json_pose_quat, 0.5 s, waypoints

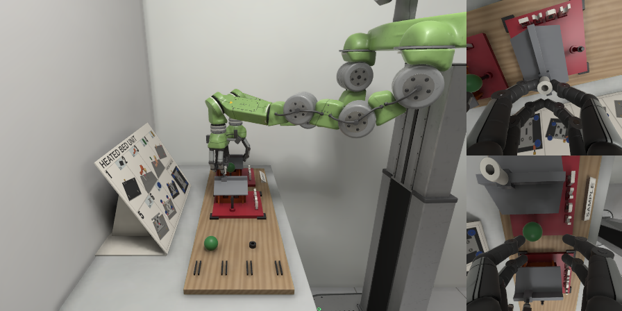R 557 -234 155, 0 0 -100, -100 4 0, 59, tips 18 -38 147, 18 37 147, -18 38 147, -18 -38 147. L 627 -82 161, -1 1 -100, 30 95 1, 13, tips 18 15 146, 18 -14 146, -18 -5 146, -18 6 146. Base. Camera 596 977 582, -2 -94 -33, -100 2 -1
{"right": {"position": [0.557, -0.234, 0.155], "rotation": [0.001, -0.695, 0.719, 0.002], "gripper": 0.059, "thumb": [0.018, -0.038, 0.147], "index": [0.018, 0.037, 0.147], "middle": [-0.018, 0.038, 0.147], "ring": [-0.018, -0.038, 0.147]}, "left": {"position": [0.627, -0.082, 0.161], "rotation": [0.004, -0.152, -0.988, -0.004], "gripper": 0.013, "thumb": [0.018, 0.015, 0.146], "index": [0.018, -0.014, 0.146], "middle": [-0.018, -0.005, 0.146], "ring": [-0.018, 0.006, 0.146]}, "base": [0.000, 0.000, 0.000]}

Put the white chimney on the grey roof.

{"right": {"position": [0.558, -0.234, 0.156], "rotation": [0.001, -0.695, 0.719, 0.000], "gripper": 0.060, "index": [0.018, 0.038, 0.147]}, "left": {"position": [0.626, -0.081, 0.148], "rotation": [0.003, -0.152, -0.988, -0.003], "gripper": 0.000, "thumb": [0.018, 0.007, 0.143], "index": [0.018, -0.002, 0.141], "middle": [-0.018, 0.007, 0.140], "ring": [-0.018, -0.006, 0.140]}}
